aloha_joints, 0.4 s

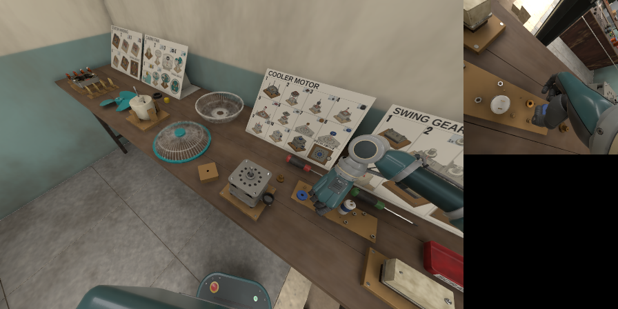R joints 64 64 -71 109 102 -92 -109, 411 -233 53, 24 -4 -97, -84 49 -23, 17, tips 17 24 106, 17 70 108, 6 44 75, -10 40 66, -22 39 59. Torso joints 642. Base. Camera 129 11 560, 63 13 -76, 20 -98 0
[1.115, 1.125, -1.234, 1.906, 1.783, -1.611, -1.899, 0.18, 0.017, 0.024, 0.106, 0.017, 0.070, 0.108, 0.006, 0.044, 0.075, -0.010, 0.040, 0.066, -0.022, 0.039, 0.059, 0.642, 0.000, 0.000, 0.000]

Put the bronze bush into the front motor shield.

[1.103, 1.038, -1.256, 1.714, 1.862, -1.707, -1.969, 0.18, 0.017, 0.024, 0.106, 0.016, 0.070, 0.108, 0.006, 0.044, 0.074, -0.010, 0.041, 0.066, -0.021, 0.039, 0.059, 0.642, 0.000, 0.000, 0.000]
